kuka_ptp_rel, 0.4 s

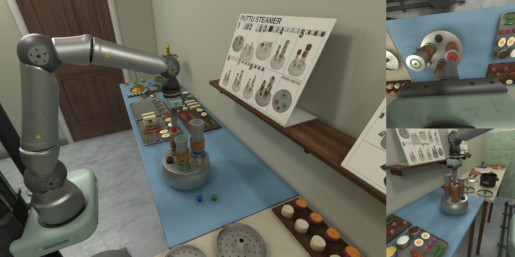R joints -23 12 -18 98 4 70 4, 501 61 1094, 0 0 -100, 0 100 0, 0. Torso joints 492. Base. Camera 320 -647 1510, 30 80 -52, 93 -37 -4

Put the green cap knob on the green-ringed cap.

PTP_REL {A1 5.30, A2 3.06, A3 -5.63, A4 -6.48, A5 2.29, A6 4.16, A7 -10.87}
GRIP(40.0)
SET_torso({t1 0.9})
